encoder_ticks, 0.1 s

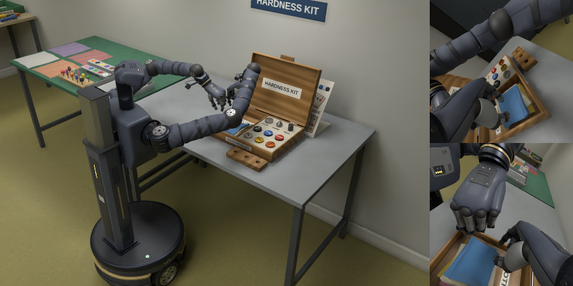R joints 105 39 -78 62 125 -107 -51, 541 -235 147, -19 -11 -98, -3 99 -11, 12, tips 15 28 124, 15 66 126, 7 43 74, -10 40 66, -21 39 59. L joints 113 1 -84 83 101 -56 0, 454 -215 148, 20 -8 -98, -9 99 -10, 12, tips 15 -28 124, 15 -66 125, 7 -43 74, -10 -40 66, -21 -39 60. Torso joints 446. Base. Camera -859 -1468 1123, 60 59 -55, 69 -72 -1
3242,2488,1156,2751,3465,830,1468,12,15,28,124,15,66,126,7,43,74,-10,40,66,-21,39,59,3332,2056,1092,2987,3201,1415,2043,12,15,-28,124,15,-66,125,7,-43,74,-10,-40,66,-21,-39,60,446,0,0,2048

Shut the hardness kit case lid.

3241,2492,1151,2758,3467,836,1467,13,15,27,125,14,66,126,7,43,74,-10,40,66,-21,40,59,3333,2058,1084,2992,3202,1423,2046,12,15,-27,124,15,-65,125,7,-44,73,-10,-40,66,-21,-39,60,455,0,0,2048
